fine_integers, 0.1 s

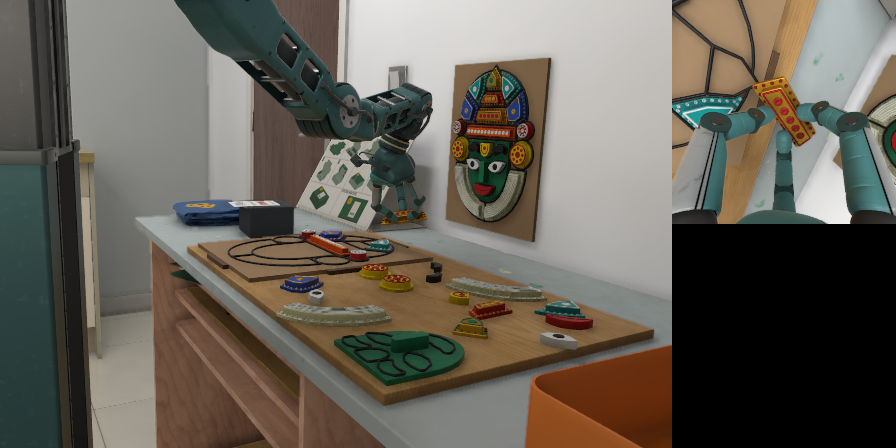R 535 399 93, 36 30 -89, 92 5 39, 27, tips 0 -20 151, 21 12 152, -18 10 152. Base. Camera 67 -801 302, 25 95 -18, 97 -25 3
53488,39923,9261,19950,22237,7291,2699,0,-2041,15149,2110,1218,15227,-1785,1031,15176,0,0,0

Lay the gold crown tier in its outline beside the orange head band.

48932,40451,8536,24331,19541,5743,1256,0,-1732,15061,1485,883,14993,-1301,769,14954,-9,0,3
